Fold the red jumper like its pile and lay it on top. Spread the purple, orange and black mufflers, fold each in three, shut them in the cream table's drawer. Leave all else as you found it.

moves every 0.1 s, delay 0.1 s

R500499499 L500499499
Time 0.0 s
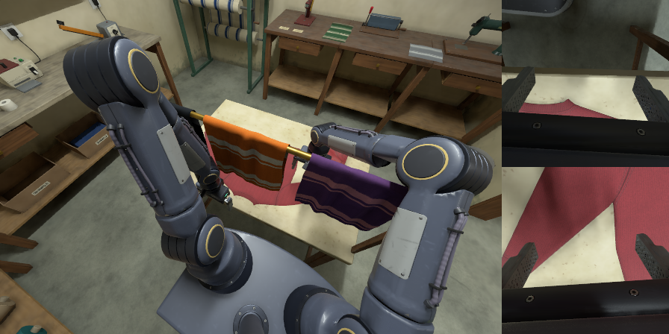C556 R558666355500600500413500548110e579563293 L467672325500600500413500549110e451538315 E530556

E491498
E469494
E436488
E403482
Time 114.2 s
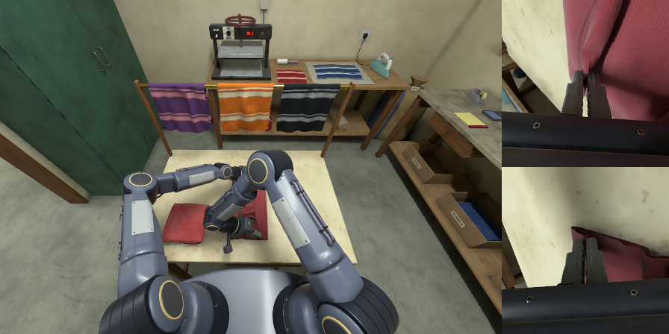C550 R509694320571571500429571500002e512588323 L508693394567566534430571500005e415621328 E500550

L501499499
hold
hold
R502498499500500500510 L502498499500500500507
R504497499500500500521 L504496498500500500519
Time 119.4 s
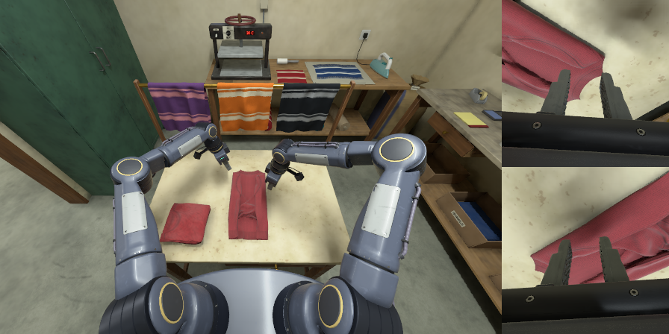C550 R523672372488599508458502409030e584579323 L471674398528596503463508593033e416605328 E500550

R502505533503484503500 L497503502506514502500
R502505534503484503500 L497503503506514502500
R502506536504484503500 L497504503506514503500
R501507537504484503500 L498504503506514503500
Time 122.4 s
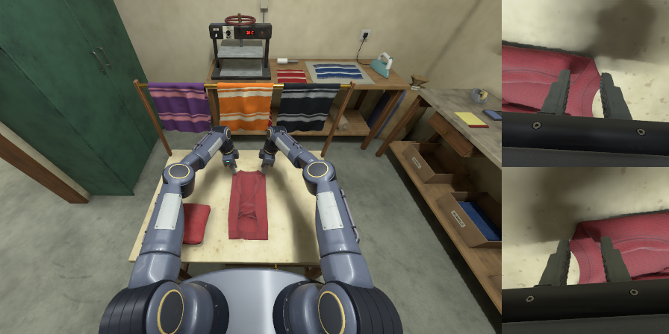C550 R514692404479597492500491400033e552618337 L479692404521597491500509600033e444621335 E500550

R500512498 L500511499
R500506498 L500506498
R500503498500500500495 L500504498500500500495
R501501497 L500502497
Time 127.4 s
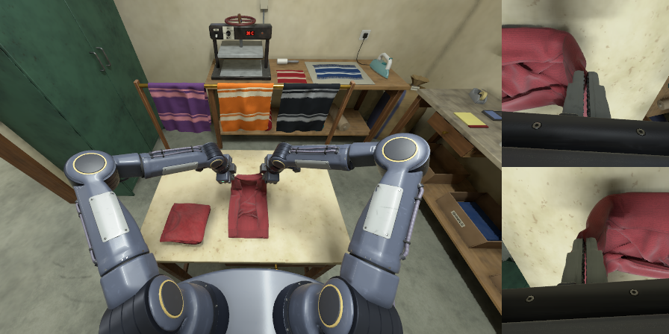C550 R514668377479593530500531405002e584576321 L479669376521593530500470595003e405588318 E500550

hold
L500499499501500500500
Le498504500 B499500500
B491500500
L500499499 B476500500
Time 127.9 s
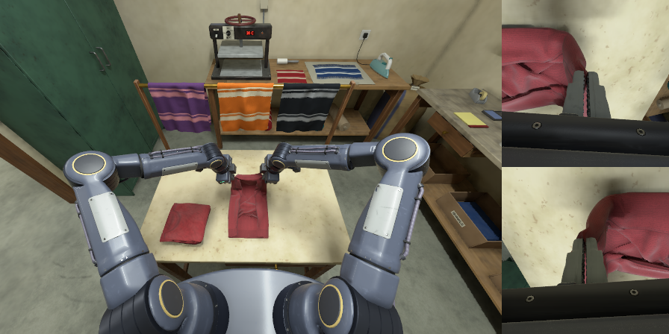C550 R514669376479593530500531405002e584576320 L479669376521593530500469595003e404589317 E500550

B460500500
B451500500
B450500500
B457500499
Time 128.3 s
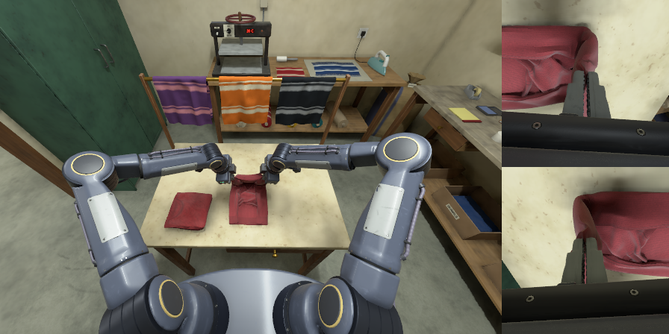C550 R514668377479593530500531405002e584575321 L479668376521593531500469595003e404589318 E500550

B472500499
B487500500
hold
R500500500
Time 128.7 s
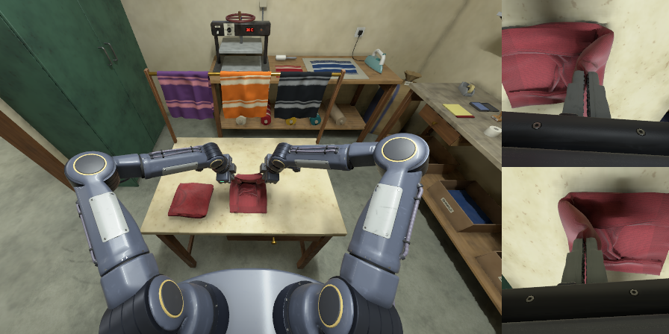C550 R514668377479593530500531405002e584576322 L479668377521593530500469595003e404589319 E500550

hold
hold
hold
hold
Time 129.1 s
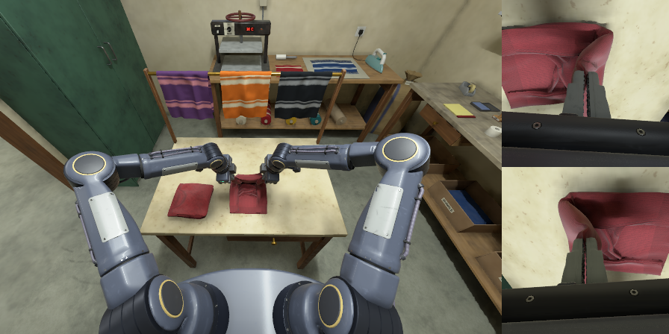C550 R514668377479593530500531405002e584576321 L479668377521593530500469595003e404589318 E500550

hold
Le505491500
Le513476499
Le519467498
Le522467497
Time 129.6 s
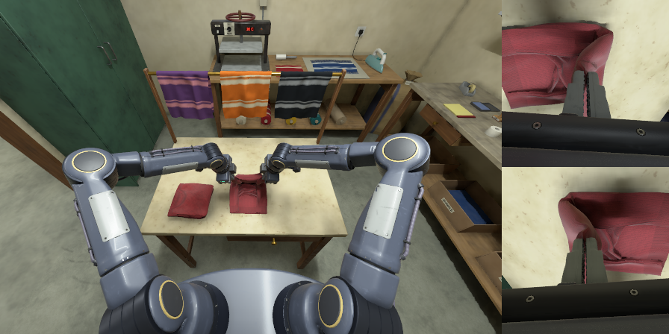C550 R514668377479593530500531405002e584576321 L479668377521593530500469595003e409580317 E500550

Le523470497
Le525473497
Le525476497
Le525479497
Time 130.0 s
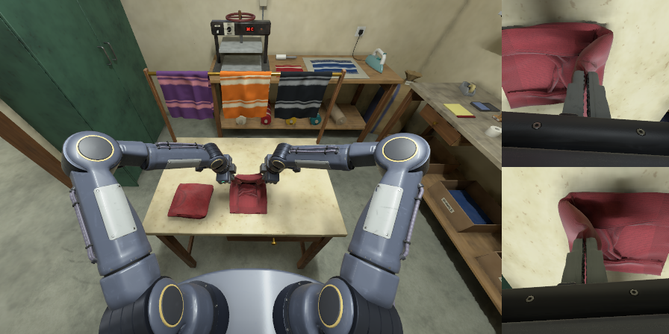C550 R514668377479593530500531405002e584576321 L479668377521593530500469595003e419568316 E500550

Le524481497
Le523484497
Le523486497
Le521489497
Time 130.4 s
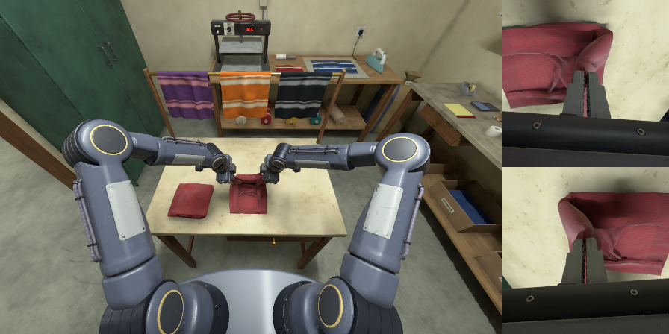C550 R514668377479593530500531405002e584576321 L479668377521593530500469595003e429561314 E500550

Re491491499
Re481479497
Re475475496
Re473477495
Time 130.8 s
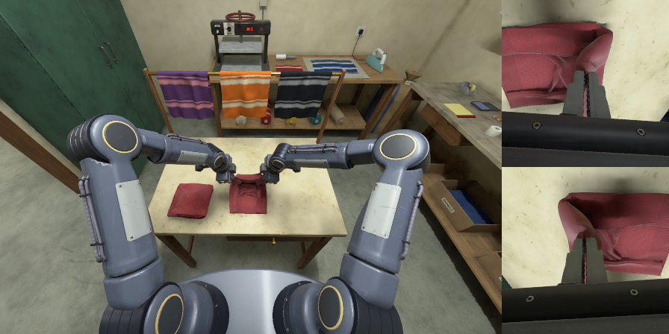C550 R514669377479593530500531405002e578569320 L479668377521593530500469595003e432559314 E500550

Re473480495 Le502500500
Re474482495
Re476485496
Re476487496
